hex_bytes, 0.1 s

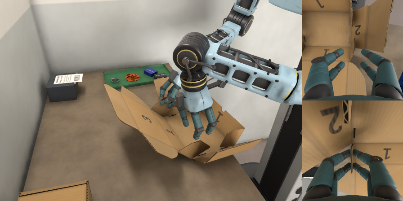R 51 489 721, -52 83 -20, 36 0 -93, 0, tips 19 -7 129, 19 5 130, -19 6 129, -19 -7 129. L 120 410 493, 16 99 6, 36 0 -93, 39, tips 18 28 131, 19 -28 131, -19 -27 131, -19 28 131. Base. Camera 554, 0 55 83, 100 1 0

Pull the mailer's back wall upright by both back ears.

800800800800800800FFF8008008008008008008008008008008008007EE7FE8957FB80E7FFBA78007D07F380084F7ED8008557ED8007B17ED800800800
